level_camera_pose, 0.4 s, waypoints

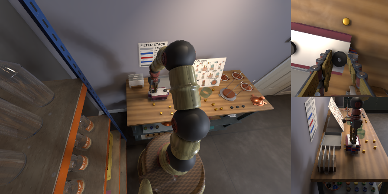R 73 806 609, 1 100 0, -93 1 -37, 33. Base. Camera 925, 0 83 55, 100 0 0
R518702402501600500407501463033 B500500500

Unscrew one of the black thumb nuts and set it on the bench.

R518702402500600500422500437027
